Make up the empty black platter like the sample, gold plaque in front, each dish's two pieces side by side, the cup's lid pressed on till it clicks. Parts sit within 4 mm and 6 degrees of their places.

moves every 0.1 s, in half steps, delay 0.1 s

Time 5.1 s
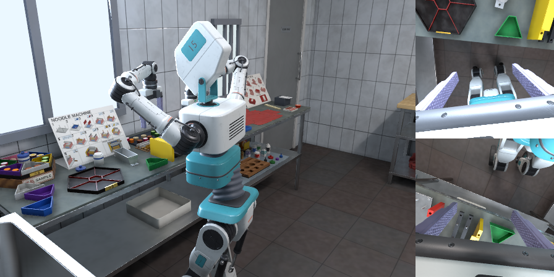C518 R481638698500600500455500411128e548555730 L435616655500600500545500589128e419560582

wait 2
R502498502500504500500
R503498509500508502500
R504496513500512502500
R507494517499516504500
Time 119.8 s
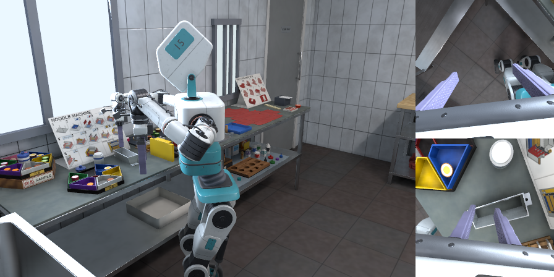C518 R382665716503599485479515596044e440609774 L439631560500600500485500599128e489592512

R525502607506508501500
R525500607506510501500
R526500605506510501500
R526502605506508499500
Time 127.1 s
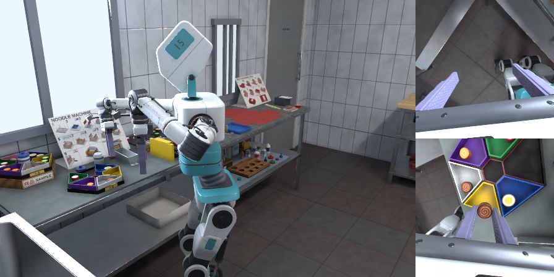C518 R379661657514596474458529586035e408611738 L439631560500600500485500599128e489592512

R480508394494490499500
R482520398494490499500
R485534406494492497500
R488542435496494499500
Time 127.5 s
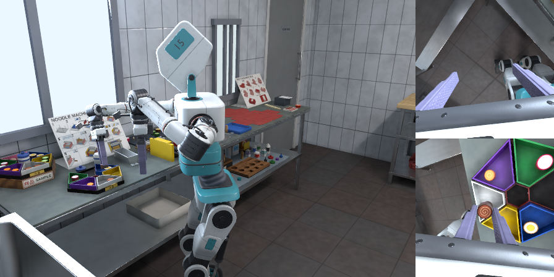C518 R375665635518594472452534581035e403613717 L439631560500600500485500599128e489592512

R493542468
R497528491
R498510498
hold
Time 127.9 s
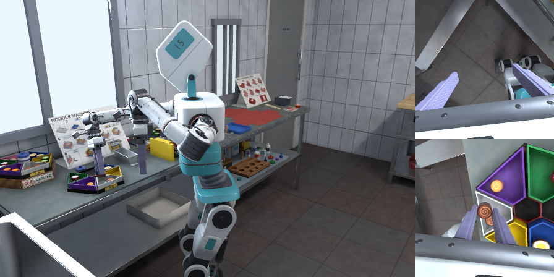C518 R374671630518594471451534580035e403615713 L439631560500600500485500599128e489592512

hold
R500518502
R500538502
R500546500
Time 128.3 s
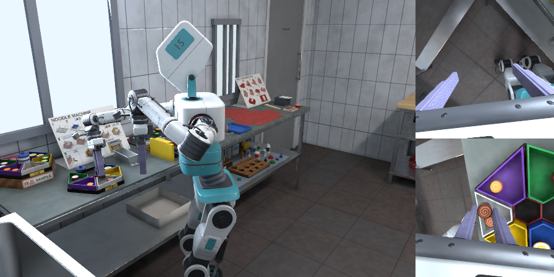C518 R374675630518594471451534581035e403617713 L439631560500600500485500599128e489592512

R498542498498500500500
R500528500
R500512500500500500505
hold
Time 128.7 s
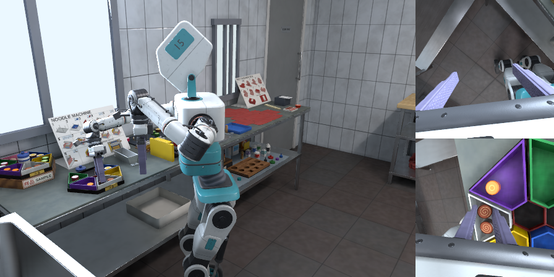C518 R374682630518594470451535580035e404620713 L439631560500600500485500599128e489592512

hold
hold
hold
hold
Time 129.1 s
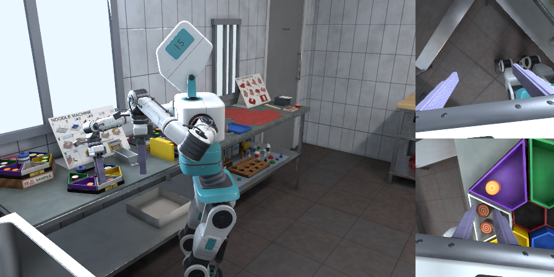C518 R374682630518594471451534580040e404620713 L439631560500600500485500599128e489592512

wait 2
R500478502
R501454504
R505434521500496500500
R511426544502492500503
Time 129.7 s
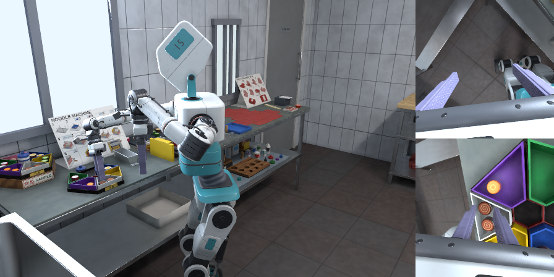C518 R374675631518594471451534580040e403616715 L439631560500600500485500599128e489592512

R517440574504490503500
R522464593504488503500
R524484603504486503500
R526494605506486501503
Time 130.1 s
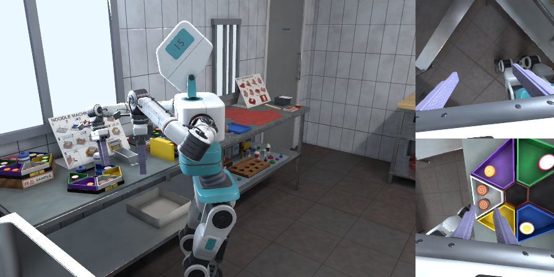C518 R378664648518595474444531577042e406612731 L439631560500600500485500599128e489592512

R525500607506486501500e533492582
R525502607506486503500
R525502607506486503500
R524502605504486501500
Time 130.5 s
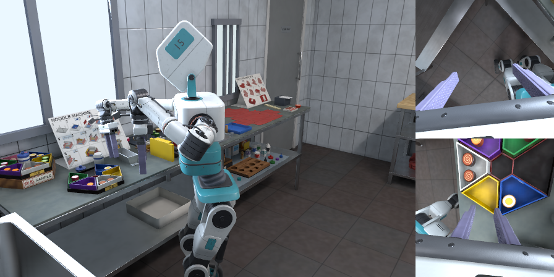C518 R383664672517596480435527572043e414611749 L439631560500600500485500599128e489592512

R524502605504486501500
R526502605506486503500
R524502605506486503500
R524502605506486503500
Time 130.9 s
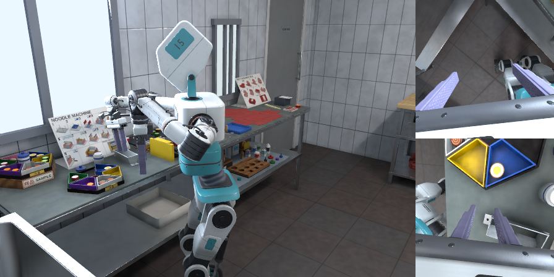C518 R388664695517597484428523565043e427610764 L439631560500600500485500599128e489592512

R524502605504486503500
R524502605504486503500
R524502605503486505500
R524502605505486505500
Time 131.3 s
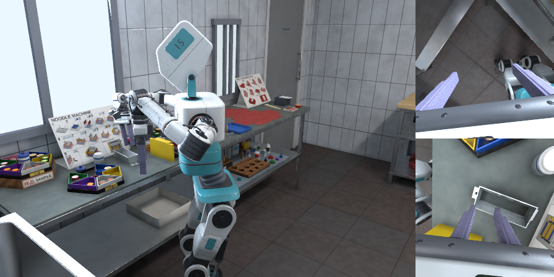C518 R393664718515598488420519557043e442609775 L439631560500600500485500599128e489592512

R523502607506486503500
R522500605504486503500
R522500605503486505500
R524502605503486505500
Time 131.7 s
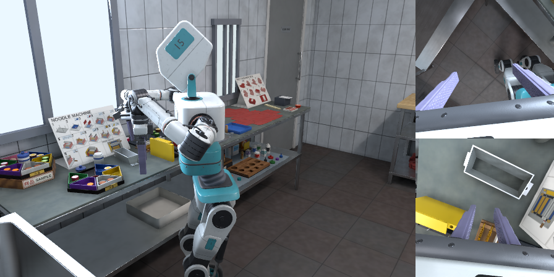C518 R398665741513599492414515549043e458606782 L439631560500600500485500599128e489592512

R524502605503486505500
R522502605503486505500
R524502605503486505500
R524502605503486505500e550492506
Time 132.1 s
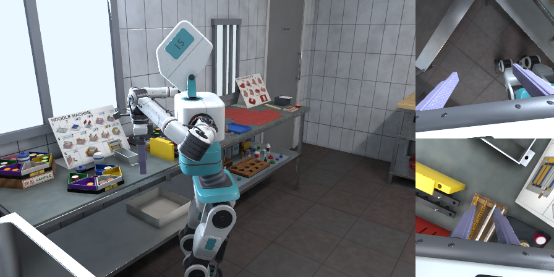C518 R403665765510599495409511540043e471603785 L439631560500600500485500599128e489592512

R522500605503486507500e546496503
R522500605503486507500e538498502
R524502605503486505500
R522504605503486505500
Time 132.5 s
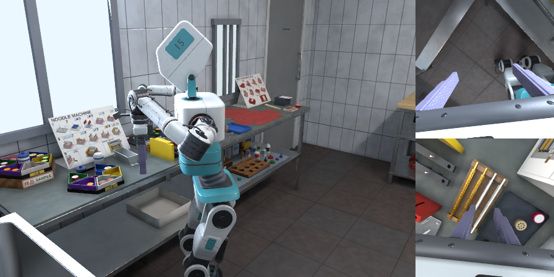C518 R408665788506600497405506530043e479602785 L439631560500600500485500599128e489592512

R522506603503486505500
R522510601503486505500
R523524599503486507500
R520536590503488505500
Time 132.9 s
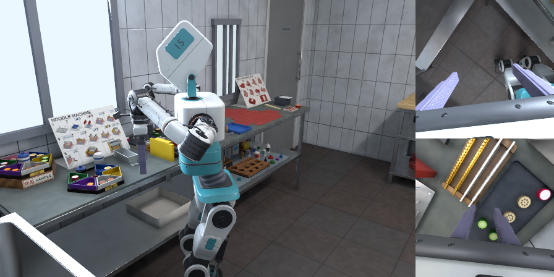C518 R413667810502600498402503520043e481601785 L439631560500600500485500599128e489592512

R512544563504492503500
R505542531502496502500
R502526511
hold
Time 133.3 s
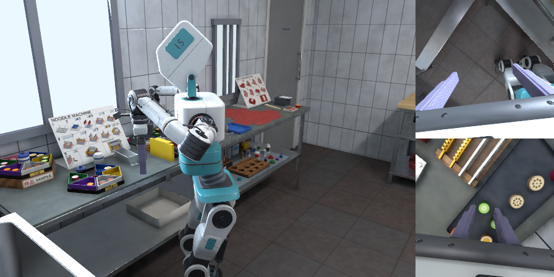C518 R415676822500600499401500515043e480601785 L438631560500600500485500599128e489592512

hold
hold
R500518500502500500497
R500536500502500500496
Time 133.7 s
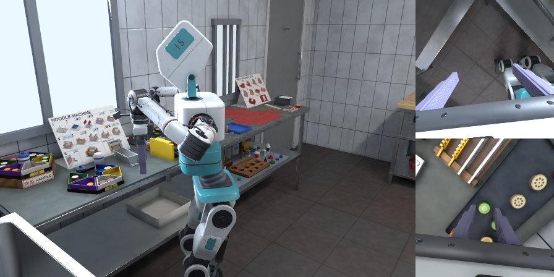C518 R415677822500600500401500515043e480601785 L439631560500600500485500599128e489592512

R500536500
R500528500
R500514500500500500503
R500504500
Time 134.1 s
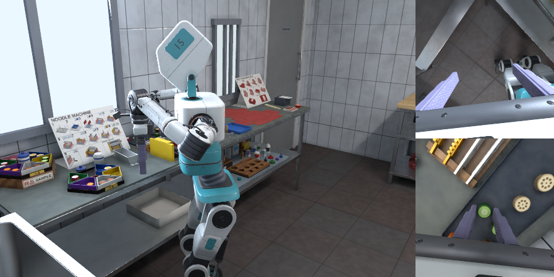C518 R415684822500600500401500515039e479602785 L439631560500600500485500599128e489592512

hold
R500500500500500500497
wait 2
R500500500500500500496
hold
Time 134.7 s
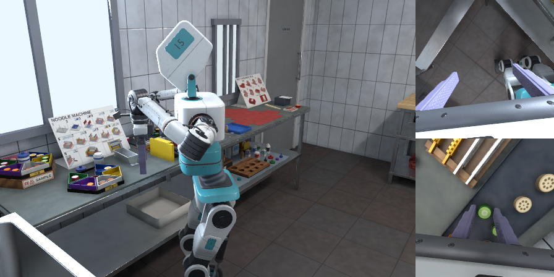C518 R415684822500600500401500515038e479602785 L439631560500600500485500599128e489592512

R500500500500500500497
hold
R500500500500500500497
hold
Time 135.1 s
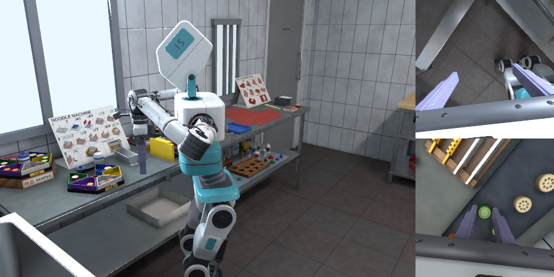C518 R415684822500600500401500515033e479602785 L439631560500600500485500599128e489592512

hold
R500488500
R500466500e510504500
R500452500
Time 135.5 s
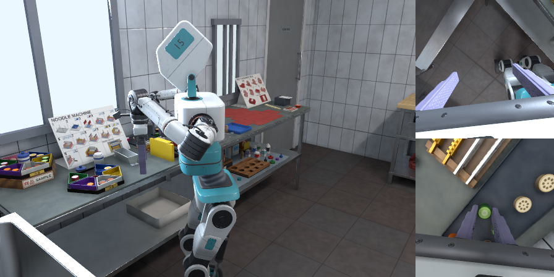C518 R415682822500600500401500515033e480602785 L438631560500600500485500599128e489592512

R500450498
R500460498
hold
hold
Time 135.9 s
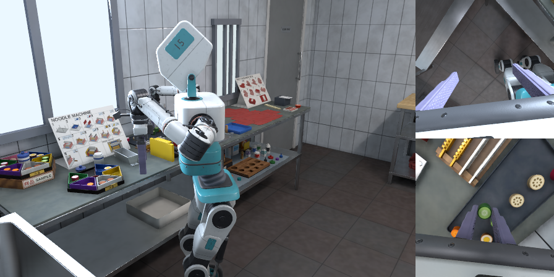C518 R415672822500600501401500515033e481602785 L439631560500600500485500599128e489592512

hold
R500500502
R500496500
R499478492
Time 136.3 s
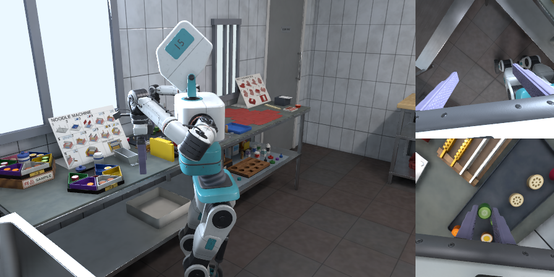C518 R415672822500600500401500515033e481602785 L439631560500600500485500599128e489592512

R495460479
R490452448500500498500
R483456416499502496500
R480470400499502496500
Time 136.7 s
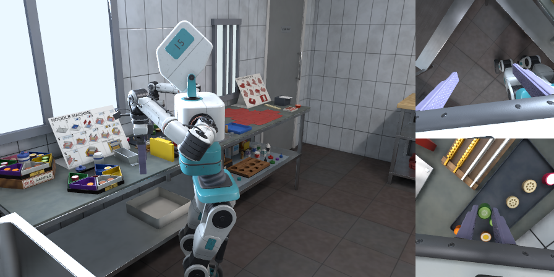C518 R414664814501600501401501516033e483600785 L439631560500600500485500599128e489592512

R479484393499502496500e496508501
R479492391497502493500
R477498389497502493500
R477502389497502495500
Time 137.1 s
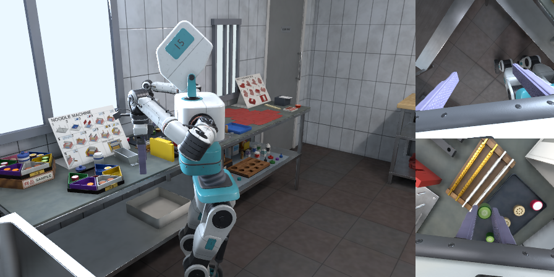C518 R409661791505600500402505517033e480602785 L439631560500600500485500599128e489592512

R479500389497502495500
R479500389497502495500
R479500391497502495500
R477500391497502495500
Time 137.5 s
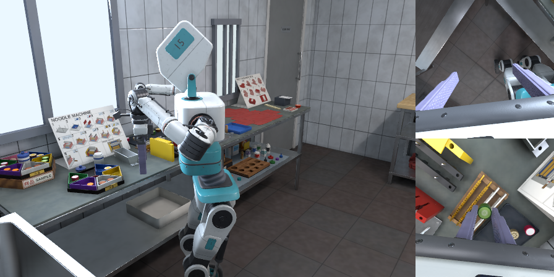C518 R405661766508600499402508519033e470603785 L439631560500600500485500599128e489592512

R477500391497502495500
R479500391499502496500
R479500391499502496500
R479500389497502493500e415510472
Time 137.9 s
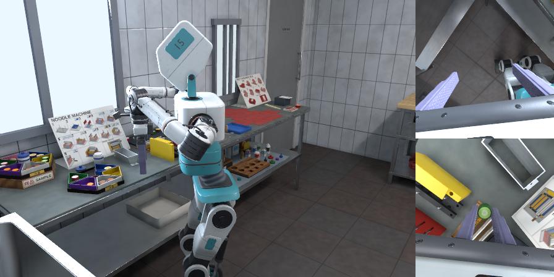C518 R400661742511599499403511520033e454606781 L439631560500600500485500599128e489592512

R479498391
R477498391499502496500
R479500391497502495500
R477500391497502495500
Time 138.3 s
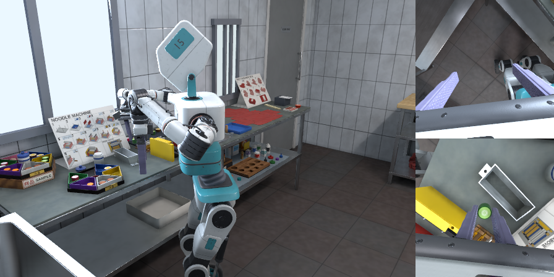C518 R396660718516599498404516521033e435609771 L439631560500600500485500599128e489592512

R479500391497502495500
R479500391499502496500e428504432
R479498391498502498500e433496427
R479498391498502498500e439480425
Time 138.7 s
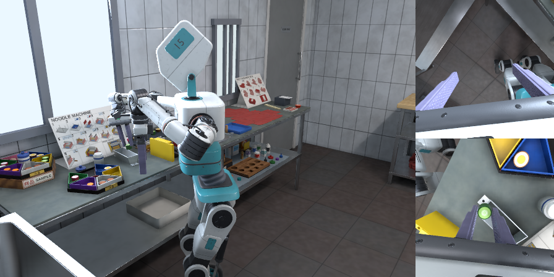C518 R391660694519598496405520523033e418609755 L438631560500600500485500599128e489592512

R479500391497502495500e446482422
R477502391497502495500
R477508391496502497500
R478522395498502498500
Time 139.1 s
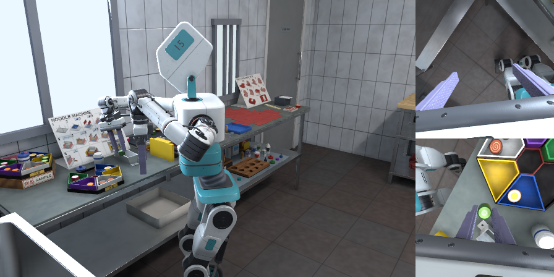C518 R387661670523597495406523524033e407607736 L439631560500600500485500599128e489593512

R481534404498502498500
R486542433
R493544467498500500500
R496530489
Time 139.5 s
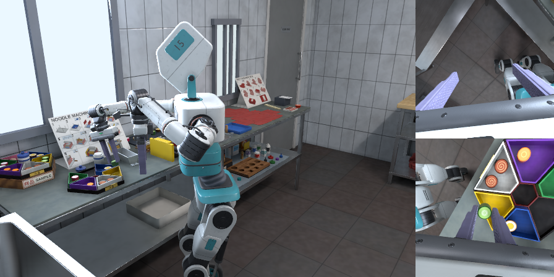C518 R384668652525597494406526525033e403611721 L438631559500600500485500599128e489593512

hold
R500500500
hold
hold
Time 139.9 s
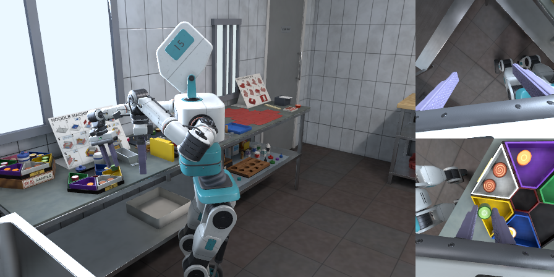C518 R384671652525597494406526524033e403612721 L439631560500600500485500599128e489593512

hold
R500518500
R502538502
R502546502500502500500
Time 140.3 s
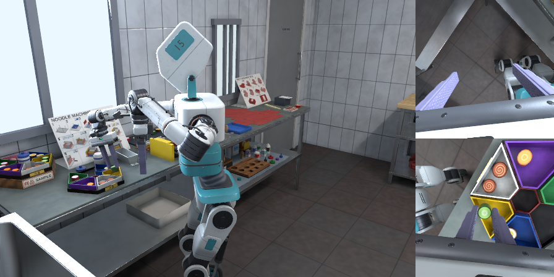C518 R384675652525597494406526524033e404614722 L439631560500600500485500599128e489593512

R500542502
R500528500
R500512500500500500506
hold
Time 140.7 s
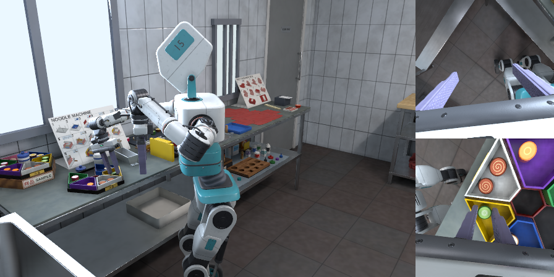C518 R384681652525597493407526525033e404617722 L439631560500600500485500599128e489593512

hold
hold
hold
hold
R500478500
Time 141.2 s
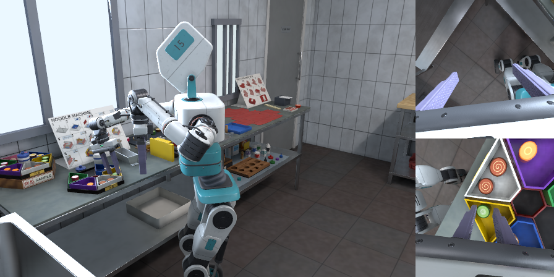C518 R384681652525597493407526525039e404617722 L439631560500600500485500599128e489593512

R499454504
R504436527500498500500
R508432554500496502503
R511446581501494504500
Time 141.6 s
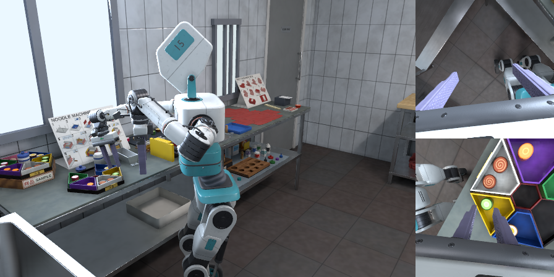C518 R384669658524597493406525524039e405611728 L439631560500600500485500599128e489593512

R515468600502492502500
R514486605502490502500
R515496608502490502500
R516500606502490502500
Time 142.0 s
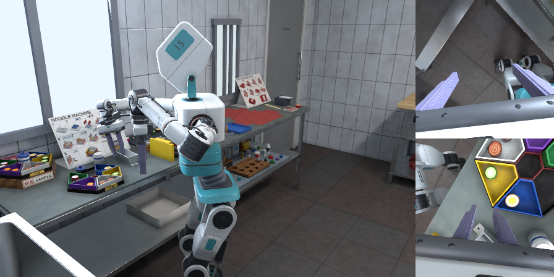C518 R387664680521598495404521518039e412609746 L439631560500600500485500599128e489593512

R515500608502492502500
R515502608501492504500e561492575
R515502608501490504500e564490569
R516502606502490502500e567492563
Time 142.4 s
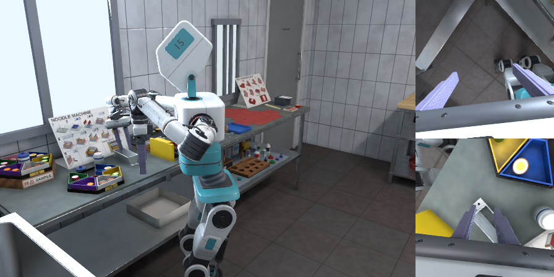C518 R390664704518598497402518511042e426608763 L438631560500600500485500599128e489592512

R514502605502492502500
R514500605501492504500
R515502608501492504500
R515500608501490504500
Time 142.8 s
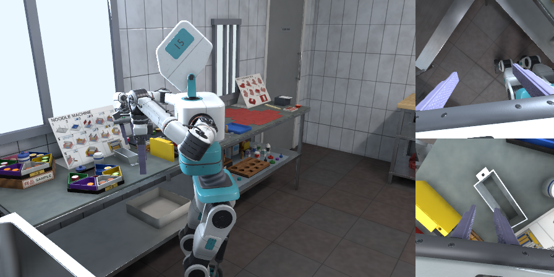C518 R393665727515599498401515505042e442607775 L439631560500600500485500599128e489592512

R514500605501490504500
R514502605502492502500
R514502605502492502500
R513500607501492504500
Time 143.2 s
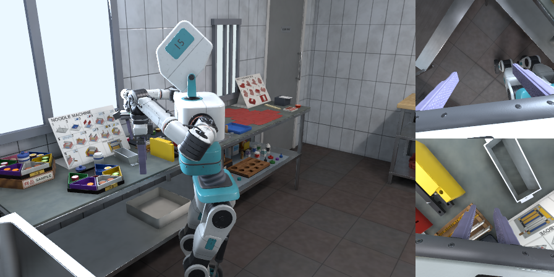C518 R396665751512599499401512498042e456606782 L439631560500600500485500599128e489592512

R515500608501490504500
R516502606501490504500
R514502605501492504500
R514500605501492504500
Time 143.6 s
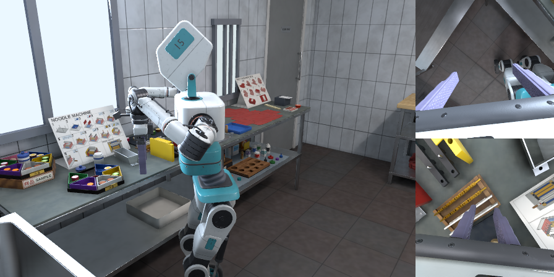C518 R399665774509600500401509491042e467604784 L439631560500600500485500599128e489592512

R514500605501490506500
R516502606501490506500
R516502606501492504500e512502504
R513502607501492504500e502506502
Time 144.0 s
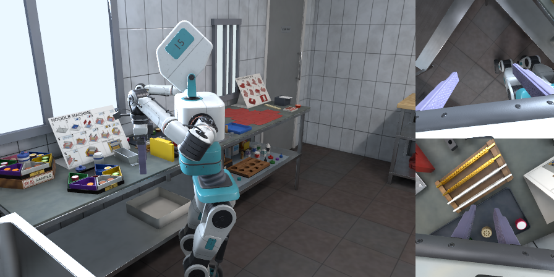C518 R402665798505600500401505485042e473603785 L439631560500600500485500599128e489592512

R512502605501490504500e494504499
R514504605501490504500e484502499
R514510605501490504500
R512524601501492504500
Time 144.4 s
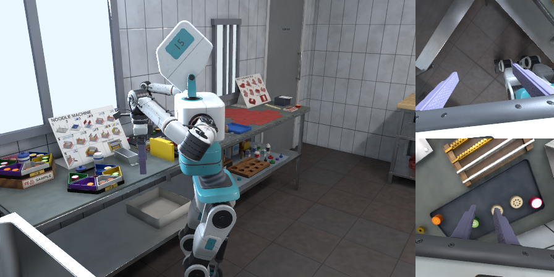C518 R405666821502600500402502478042e469604784 L439631560500600500485500599128e489592512

R510538591501492504500
R506544562
R503542533
R498526512502498500500
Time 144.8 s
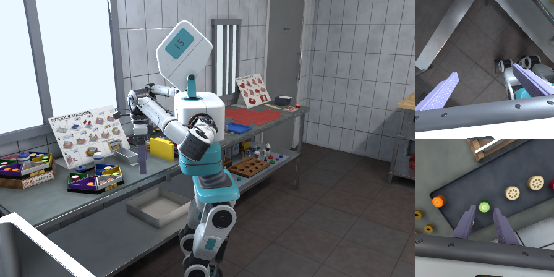C518 R407675835500600499403500475042e460606783 L439631560500600500485500599128e489592512

R497508504
hold
hold
R498518500
R498536500
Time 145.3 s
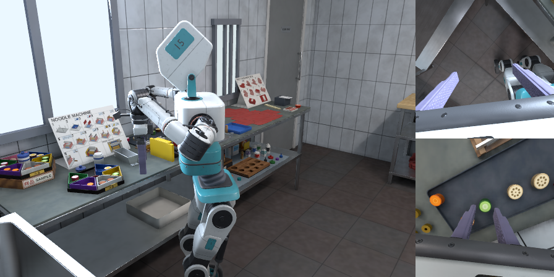C518 R407677836500600500404500474042e460606783 L439631560500600500485500599128e489592512

R500538500
R500528500
R500514500
hold
